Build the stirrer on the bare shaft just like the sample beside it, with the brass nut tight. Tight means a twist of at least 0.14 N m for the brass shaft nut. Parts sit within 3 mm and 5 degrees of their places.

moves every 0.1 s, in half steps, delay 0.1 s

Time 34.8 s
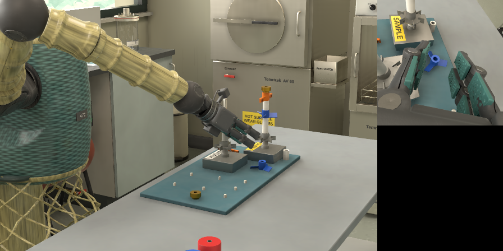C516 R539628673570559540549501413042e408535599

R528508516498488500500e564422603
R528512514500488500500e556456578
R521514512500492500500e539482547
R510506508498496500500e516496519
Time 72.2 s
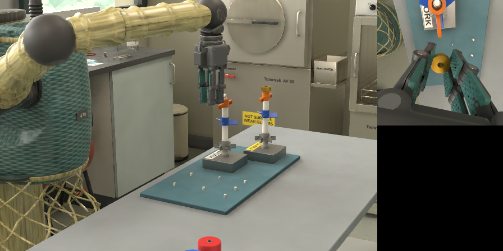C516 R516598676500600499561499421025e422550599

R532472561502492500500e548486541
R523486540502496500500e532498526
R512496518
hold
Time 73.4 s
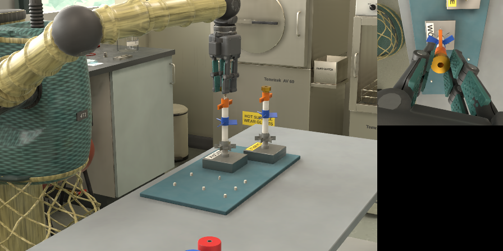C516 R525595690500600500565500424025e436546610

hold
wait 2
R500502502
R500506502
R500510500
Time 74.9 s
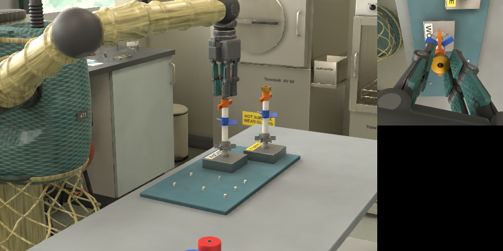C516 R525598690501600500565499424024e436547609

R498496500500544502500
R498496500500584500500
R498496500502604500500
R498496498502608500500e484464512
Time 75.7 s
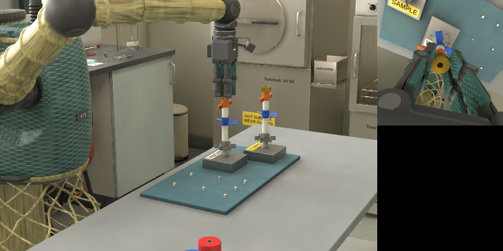C516 R525598690500600500451501413024e432535614

R498494498502608500500
R498496498502608500500
R498496498500608498500e483454526
R498494498500608498500
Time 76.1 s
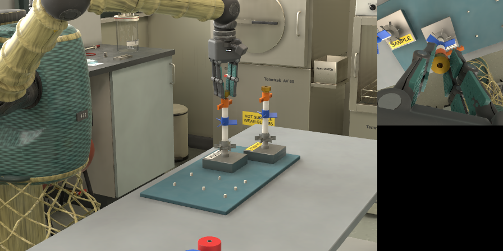C516 R525598690501600501403501474024e428526619

R498494498500608498500
R498494498500600498500
R498494498500564498500
hold
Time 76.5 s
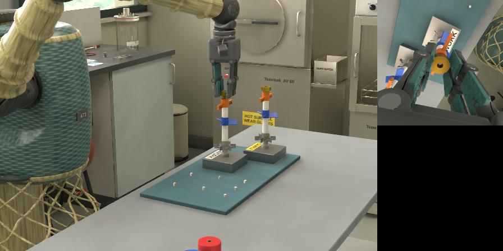C516 R525598690501600500411501546023e426517626

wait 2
R498498500500500500500
hold
R498498500
hold
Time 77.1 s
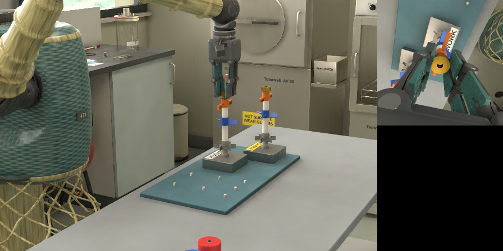C516 R525598690501600500413501550023e425515627

R498498500500500500511
hold
R498498498
hold
R500500502500496500500
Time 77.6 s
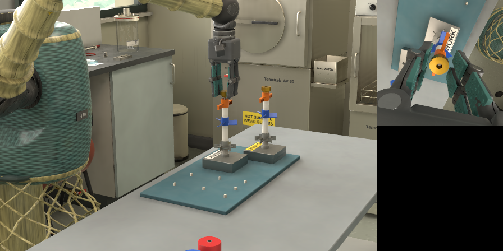C516 R525598689501600501413501550035e425515627

R500498502498464498500
R498496500498424498500
R500498500500402500500
R500500500500396502500
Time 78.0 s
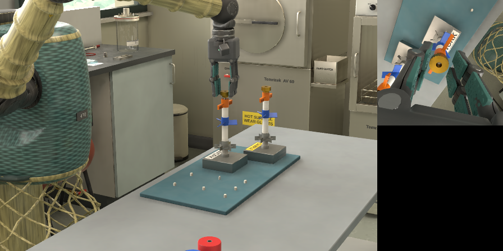C516 R525598690502600500403502524035e426518624

R500500500498396500500e517550467
R500500502498394500500
R500500500498394502500
R500500502498394502500
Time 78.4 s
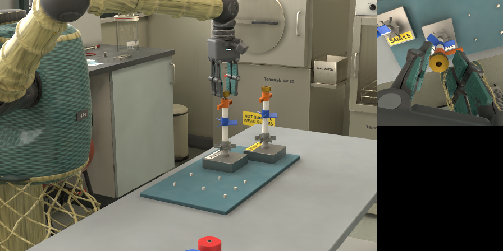C516 R525598690501600500410501457035e429529617

R500500502500396500500
R498500502500396500500e514546479
R500500500498396500500
R500502502498394500500
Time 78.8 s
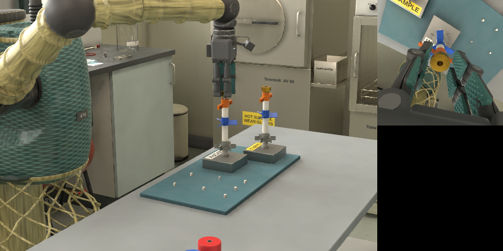C516 R525597689501600501477501403035e432538613

R500500502498394502500
R498500502498394502500e516538488
R500500500500396500500
R500502500500396500500
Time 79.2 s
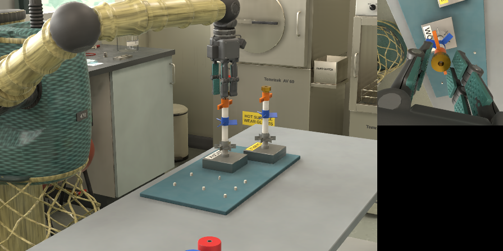C516 R525597690500600500554500416035e435545610

R500500500498396500500
R500498502498394500500e515534495
R500500502498394502500
R500500500498394502500
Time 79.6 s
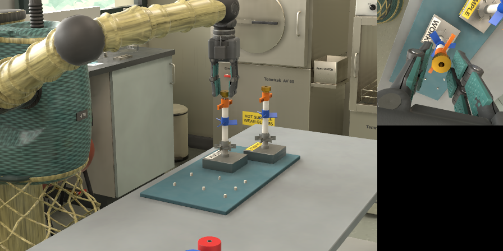C516 R525598689501600499595499469035e438553608

R500500502498394500500e511532495
R500500502498396500500
R500502500498396500500
R500500500500394500500
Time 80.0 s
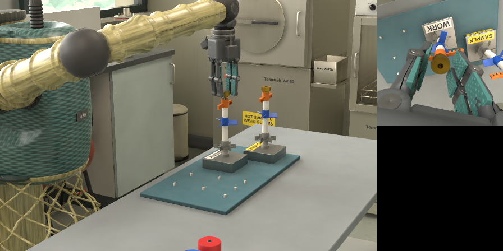C516 R525598689501600499584500555035e440559607

R498500502498394502500e512530497
R500500502498396500500
R500500502498396500500
R498498500498398500500e508524498
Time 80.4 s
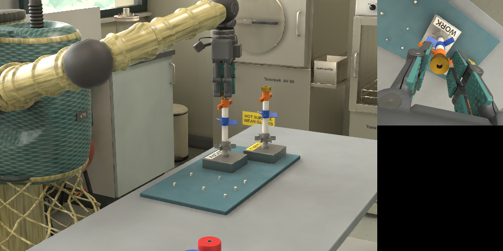C516 R525598690502600499519501598035e442565606

R500500500498430500500
R502502502500472500500
hold
R498498502500500500484
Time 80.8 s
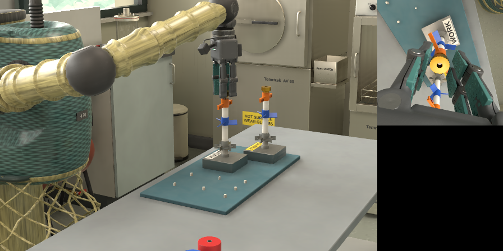C516 R525598689502600499469501595035e443569606

hold
R500500500
hold
R498500502500504500500
